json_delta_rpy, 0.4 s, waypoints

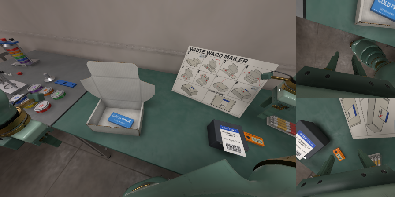R 250 -579 141, 0 1 -100, 53 -85 -1, 72. L 350 267 150, 1 0 -100, -50 -87 0, 40. Base. Head -16 48. Camera 146 -22 499, 64 -18 -74, -27 -96 0

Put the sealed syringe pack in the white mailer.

{"right": {"position": {"x": -46.1, "y": -156.5, "z": -24.7}, "rotation": {"roll": -0.4, "pitch": 0.0, "yaw": 1.3}}, "left": {"position": {"x": 0.4, "y": 0.1, "z": 0.5}}, "base": {"forward": 0.1, "left": 0.1, "turn_left": 0.0}, "head": {"pan": 0.1, "tilt": 0.0}}
